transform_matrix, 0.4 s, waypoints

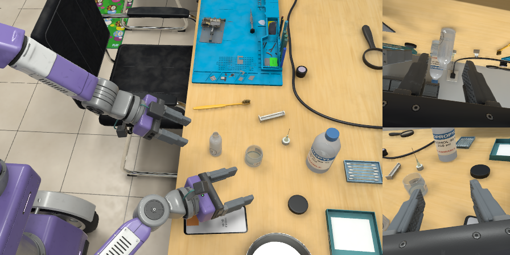R 723 123 66, 84 47 -28, 49 -87 0, 69. L 578 253 90, 83 -3 -56, 4 100 0, 52. Camera 687 -242 866, -10 55 -83, 99 9 -6
right matrix: 0.243 0.487 0.839 0.723 0.139 -0.873 0.467 0.123 0.960 0.003 -0.280 0.066; gripper: 0.069
left matrix: -0.559 0.037 0.828 0.578 0.023 0.999 -0.029 0.253 -0.829 0.003 -0.560 0.090; gripper: 0.052

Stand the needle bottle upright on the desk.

done
